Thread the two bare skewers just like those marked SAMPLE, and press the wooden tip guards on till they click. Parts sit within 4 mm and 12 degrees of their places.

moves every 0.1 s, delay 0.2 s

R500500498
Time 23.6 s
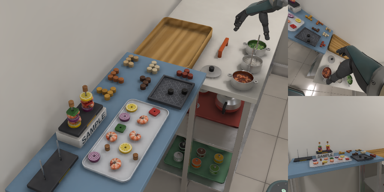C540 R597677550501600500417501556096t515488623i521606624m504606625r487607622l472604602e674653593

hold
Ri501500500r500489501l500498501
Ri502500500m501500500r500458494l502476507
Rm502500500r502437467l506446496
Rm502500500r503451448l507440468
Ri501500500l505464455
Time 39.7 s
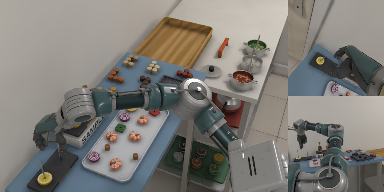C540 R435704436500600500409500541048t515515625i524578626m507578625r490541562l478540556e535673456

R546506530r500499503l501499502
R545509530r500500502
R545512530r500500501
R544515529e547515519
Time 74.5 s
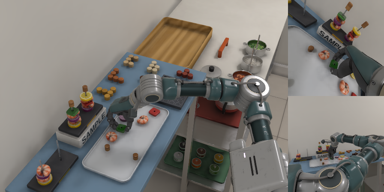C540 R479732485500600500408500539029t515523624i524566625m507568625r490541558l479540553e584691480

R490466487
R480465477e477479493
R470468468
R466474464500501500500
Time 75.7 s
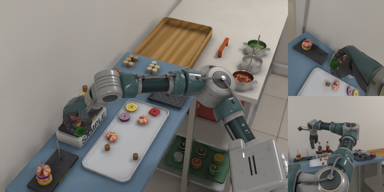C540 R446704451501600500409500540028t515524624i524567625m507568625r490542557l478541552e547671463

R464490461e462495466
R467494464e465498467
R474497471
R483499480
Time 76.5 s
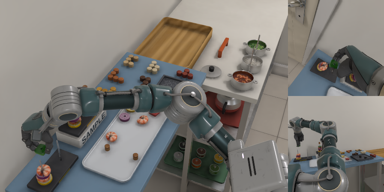C540 R426699430500600500409500541028t515524624i524567625m507568625r490542557l478541552e527668444

hold
hold
R497506494
R494513490
R494516491t502507499i499495499m500497499r499501500
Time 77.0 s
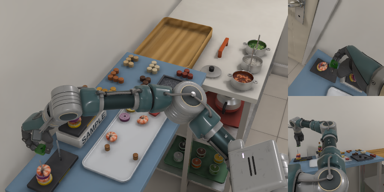C540 R426700430500600500409500541028t515524624i524567625m507568625r490542557l478541552e527669444

R497514495
R500512498
R501512499
R501516499
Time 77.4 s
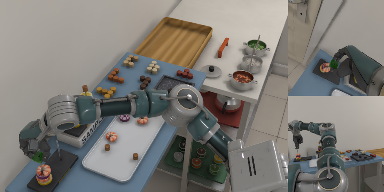C540 R424706428500600500409500541029t516523624i523567626m507567625r490542557l478541552e525671444

R501520499e499506504
R500522498
R500518498
R500511498t500508499
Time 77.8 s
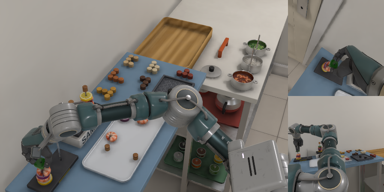C540 R424712428500600500409500541029t516523624i523567626m507567625r490542557l478541552e525673446

R501504499
hold
hold
hold
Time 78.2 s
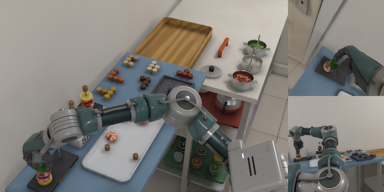C540 R424716428500600500409500541029t516523625i523567626m507567625r490542557l478541552e525675447

R500500499t500504500i500498500m500499500
Rt500499500i500499500m500499500
Ri500501500m500501500
R501497498t500499500i500502500m500502500
R501487498t500499500i500503500m500503500
R503476500500499500500t500498500i500503500m500503500
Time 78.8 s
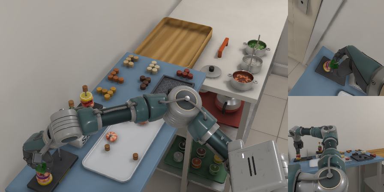C540 R424716428500600500409500541031t516521625i524567626m507568625r490542557l478541552e525675447

R513469507500494500500t500495500i500508500m500506500r500499502l500499502
R524470516500488500500r500498504l501498503
R535480524500483500500t500498499i500504499r501498504l501497503e534498533
R539494527500481500500r501498504l501498503e538505537
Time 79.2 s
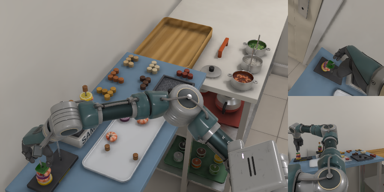C540 R426709429500600500408500538038t516519625i524572626m507573625r490542558l478541553e527672447

R538502529500481500500r500499503l500500502
R535504530500481499500l500500502
R531505530500481499500m500501500r500500502
R528507530500481499500l501500502
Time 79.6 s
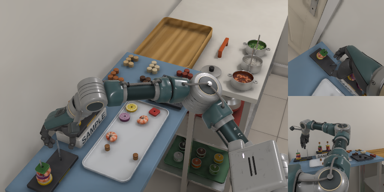C540 R442705441499600500401499511044t516517624i524576625m507576625r490539563l479538557e546676465

R525508532500481500500r500501501
R524508532500480500500r500501501l500501501e520518516
R523509533500480500500l500501501
R523509533501480499500
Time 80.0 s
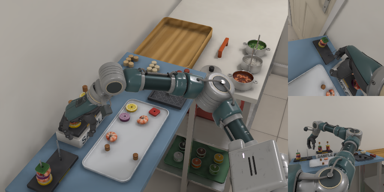C540 R453707454499600500401499484044t516517624i524576625m507577625r490540565l479538559e556684473

R523510533501481499500
R523509533501481500500
R523509535500481500500
R524509536500480499500e501509502
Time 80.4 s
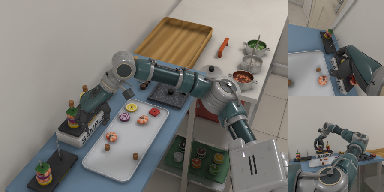C540 R463711468500600500409500458044t516517624i524576625m507577625r490540566l479539560e561691477

R525510538500480499500e500506500
R527511539501481500500
R527514539501483500500
R525516536501485500500
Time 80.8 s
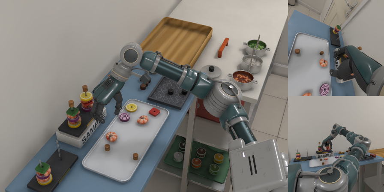C540 R471715482500600499422500437044t516517624i524576625m507577625r490540566l479539560e562693478

R517518524500490499500
R509516511
R503511502
hold
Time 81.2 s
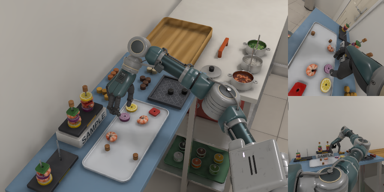C540 R481722497500600499437499423044t516517624i524576625m507577625r490540566l479539560e560697478

hold
hold
hold
R500507501
R500515503
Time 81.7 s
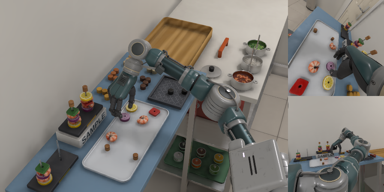C540 R481724497500600499437500423044t516517624i524576625m507577625r490540566l479539560e561698478

R501518502
R501515500
R501511498
R500509498e502503500
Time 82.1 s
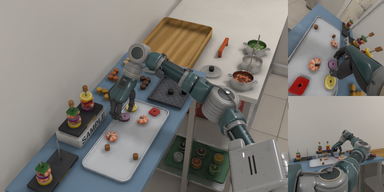C540 R481730498500600499437500423044t516517624i524576625m507577625r490540566l479539560e561701479

R500505498e500500500
Rt499500501
Ri500500501
Rm499500501
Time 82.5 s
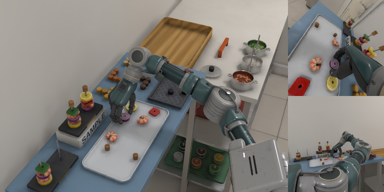C540 R481732498500600500437500423044t515517624i524576625m507576625r490540566l479539560e562701479

hold
Rt500506500i500495500m500495500
R501502499i500494500
Ri500494500m500494500
R500502499t500503500i500499500m500499500
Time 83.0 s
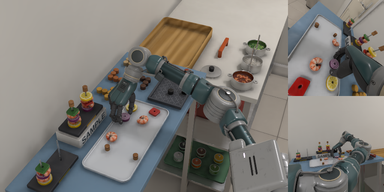C540 R481732498500600500437500423041t515518625i524574626m506574625r490540566l479539560e562701479

Rt500506499i500497499m500498499r500500499l500500499
Rt500509498i500496499m500497499r500500497l500500497
hold
Ri499496499m500497499r500500497l501500497
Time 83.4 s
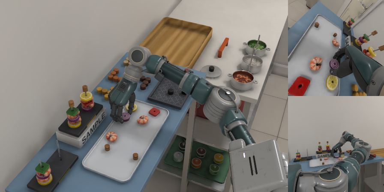C540 R481732498500600500437500423036t516520625i524571625m506571625r490540565l479539559e562701479

Rr500500497
Rl501501498
Rr500500497l500500498
R501499498
R500490498t500508499i500497500r499501498l500501498
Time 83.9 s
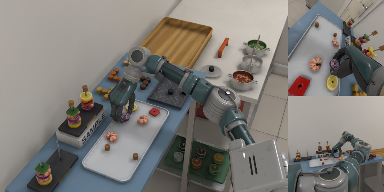C540 R481732498500600500437500423034t515521624i523570625m506570625r491540560l479540555e562701479

R499478497500502500500
R495469489500508501500
R489467481501514501500t500507499i500496499r500501499l500501499
R485472475501517500500
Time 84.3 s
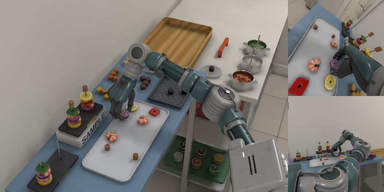C540 R481727498500600499435500424033t515522624i524570626m506571625r490541558l479541553e561699478

R482478473500518500500e505489500
R482484473499519500500e505490500
R483485474500519501500e504490500
R483485475500519501500
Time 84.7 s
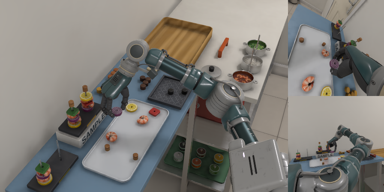C540 R474717488500600500419500441033t515522624i524570625m506571625r490542557l478541552e564695479

R484485475500519501500
R484486475500519500500
R484486475500518500500
R484485476500518501500
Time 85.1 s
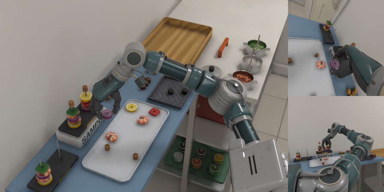C540 R467711479500600500406500465033t515522624i524570625m506571625r490542557l478541552e565691478

R484486476500519501500e493483493
R483486476500519501500
R481487476500519500500
R479489477500518500500
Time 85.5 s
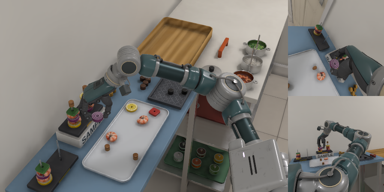C540 R461706470500600500400500491033t515522624i524570625m506571625r490542557l478541552e563685476

R478490477500518500500
R475491477500519500500
R472492476500519501500e471482478
R468494477500518501500e468483474
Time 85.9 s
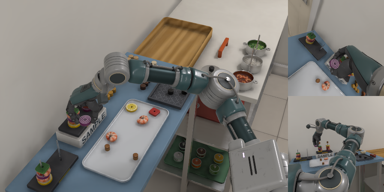C540 R451701460500600500402500520033t515522624i524570625m506571625r490542557l478541552e553676469

R467495478500517500500
R472497483500511500500
R480499487
R490500494
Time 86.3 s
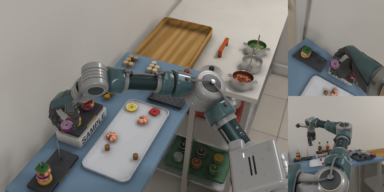C540 R439699452500600500408500540033t515522624i524570625m506571625r490542557l478541552e543671461

hold
hold
Rt501507499i499496499r500501500
hold
hold
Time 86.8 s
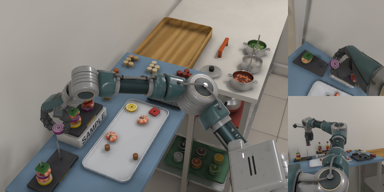C540 R435699450500600500409500541033t515522624i524570625m506571625r490542557l478541552e537671456

R497506492
R494513486
R494517486
R498515493
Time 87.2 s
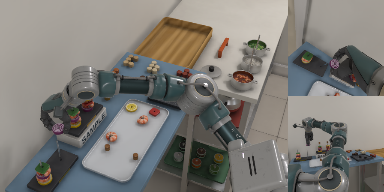C540 R435700450500600500409500541033t515522624i524570625m506570625r490542557l478541552e537671456

R500514498
R501516499
R500523499e500508505
R500531499e501510506
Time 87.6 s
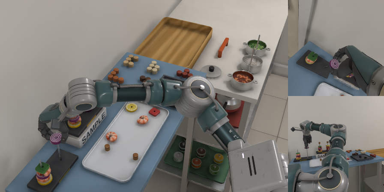C540 R433707446500600500409500541033t515522624i524570625m506570625r490542557l478541552e536674457

R500536499e500513507
R501537499e499516508
R501533499e499515507
R501527499e499512505
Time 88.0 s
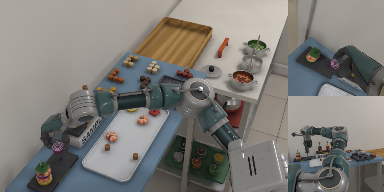C540 R433718447500600500409500541033t515522624i524570625m506570625r490542557l478541552e536677459

R500514498
R500504498
hold
hold
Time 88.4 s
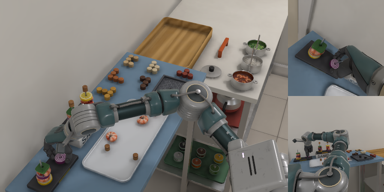C540 R433729447500600500409500541033t515522624i524570625m506570625r490542557l478541552e536682461

R500500499t501504500i500498500m500498500
Rt501500500i500499500m500499500
Rt500499500i500501500m500501500
R501498498t500498500i500502500m500502500
R501487498t500498500i500503500m500503500
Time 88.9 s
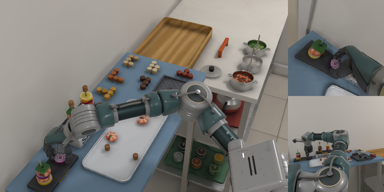C540 R433729447500600500409500541035t516521625i524570625m506571625r490542557l478541552e536682461

R501474499t500497500i500503500m500503500
R500458499500498500500t500495500i500506500m500506500r500499502l500499502
R502451500500496500500i500506500r500498504e501483492
R511453506500490500500t499497500m500504500r500498504l501497503
